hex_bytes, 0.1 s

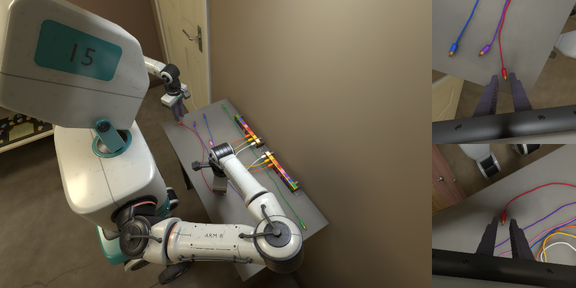R 18 813 341, 0 100 -1, 11 1 99, 24. L -184 813 724, 0 100 0, -54 0 -84, 24. Base. Camera 1693, 0 82 57, 100 0 0

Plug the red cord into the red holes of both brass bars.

80C7FD88D8018017E4CF8811805898800800800CF7800800800
